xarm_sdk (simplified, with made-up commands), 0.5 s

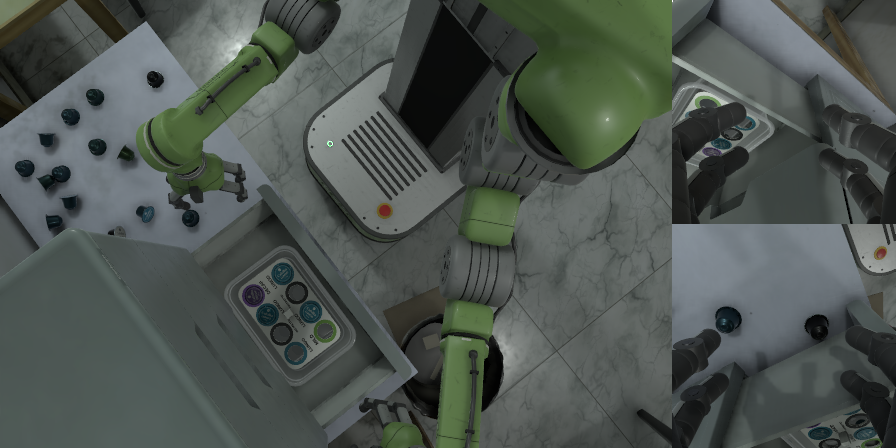R 455 -85 117, 7 16 -98, -86 51 2, 88, tips 18 -52 147, 18 51 147, -18 51 147, -18 -52 147. L 492 423 186, 24 -31 -92, 79 61 0, 53, tips 19 34 146, 18 -35 146, -18 -35 146, -18 35 147. Base. Camera 371 177 1230, -5 -6 -100, -78 63 0
right.set_servo_cartesian([455.0, -85.0, 117.2, 178.7, 10.0, -121.0])
right.set_gripper_position(590)
right.move_thumb(18.5, -52.1, 146.9)
right.move_index(18.4, 51.5, 146.8)
right.move_middle(-18.4, 51.4, 146.6)
right.move_ring(-18.4, -51.6, 146.7)
left.set_servo_cartesian([491.7, 422.8, 185.7, 179.8, 23.0, 127.5])
left.set_gripper_position(358)
left.move_thumb(18.7, 34.5, 146.5)
left.move_index(18.4, -34.6, 146.3)
left.move_middle(-18.4, -34.6, 146.4)
left.move_ring(-18.4, 35.4, 146.6)
base.move(0.0, 0.0, 0.0)

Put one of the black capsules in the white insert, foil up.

right.set_servo_cartesian([456.9, -67.5, 64.9, 179.8, 10.5, -99.5])
right.set_gripper_position(594)
right.move_thumb(18.4, -52.3, 146.9)
right.move_index(18.4, 52.4, 146.6)
right.move_middle(-18.4, 51.7, 146.6)
right.move_ring(-18.4, -51.5, 146.6)
left.set_servo_cartesian([491.6, 422.9, 185.8, 179.7, 23.0, 127.5])
left.set_gripper_position(361)
left.move_thumb(18.7, 34.7, 146.5)
left.move_index(18.4, -34.9, 146.3)
left.move_middle(-18.4, -34.9, 146.4)
left.move_ring(-18.4, 35.5, 146.5)
base.move(-0.1, -0.1, 0.0)
